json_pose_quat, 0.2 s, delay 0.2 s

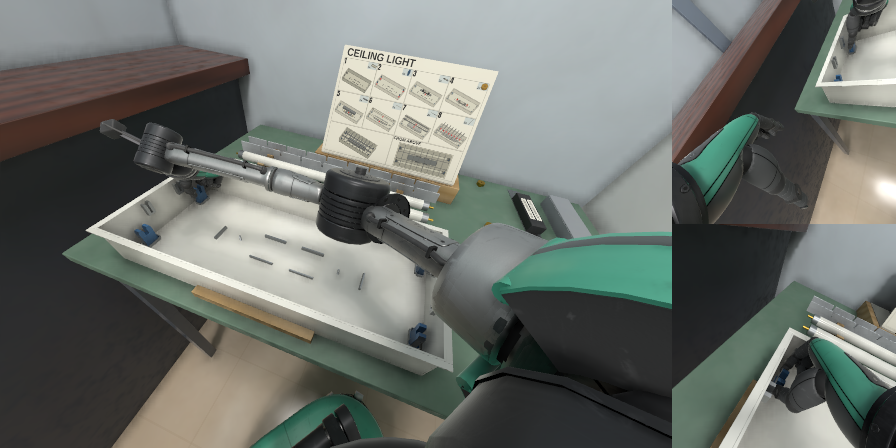R 714 -12 40, 22 22 -95, 71 -71 0, 8, tips 16 32 123, 15 66 125, 6 45 63, -11 43 55, -22 41 51. L 461 285 141, 0 0 -100, -100 0 0, 96, tips 15 12 123, 21 -106 124, 4 -106 125, -13 -107 122, -28 -104 102. Base. Head -32 37. Camera 152 -45 427, 56 -42 -72, -52 -85 9
{"right": {"position": [0.714, -0.012, 0.040], "rotation": [0.060, -0.913, -0.377, -0.147], "gripper": 0.008, "thumb": [0.016, 0.032, 0.123], "index": [0.015, 0.066, 0.125], "middle": [0.006, 0.045, 0.063], "ring": [-0.011, 0.043, 0.055], "little": [-0.022, 0.041, 0.051]}, "left": {"position": [0.461, 0.285, 0.141], "rotation": [0.000, 0.707, -0.707, -0.001], "gripper": 0.096, "thumb": [0.015, 0.012, 0.123], "index": [0.021, -0.106, 0.124], "middle": [0.004, -0.106, 0.125], "ring": [-0.013, -0.107, 0.122], "little": [-0.028, -0.104, 0.102]}, "base": [0.000, 0.000, 0.000], "head": [-0.553, 0.647]}

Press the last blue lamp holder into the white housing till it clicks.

{"right": {"position": [0.714, -0.013, 0.042], "rotation": [0.061, -0.912, -0.377, -0.146], "gripper": 0.009, "thumb": [0.015, 0.031, 0.124], "index": [0.015, 0.067, 0.125], "ring": [-0.011, 0.044, 0.055]}, "head": [-0.551, 0.648]}
